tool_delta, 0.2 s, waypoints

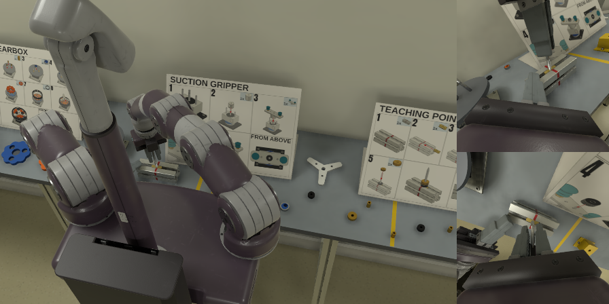R -295 1316 1016, 1 100 0, 93 -1 36, 16. L -356 1354 1011, 68 20 71, 57 47 -68, 0. Base. Camera 1417, -4 79 61, 100 5 0

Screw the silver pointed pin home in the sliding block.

R501500501500500500484 L495503502499497500500 B500500500
